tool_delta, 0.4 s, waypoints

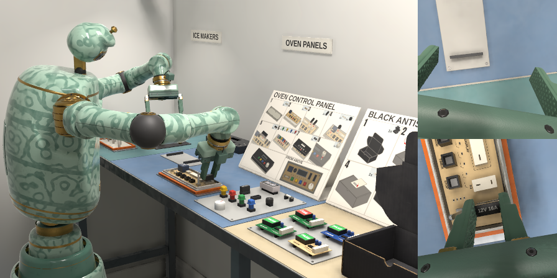R -2 509 1677, -22 90 37, 85 -1 52, 28. L -165 403 2067, 10 91 -40, -97 0 -23, 110. Base. Camera 556, 0 23 97, 100 0 0

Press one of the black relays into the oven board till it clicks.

R495500513501500500491 L500499501500500500500 B500500500
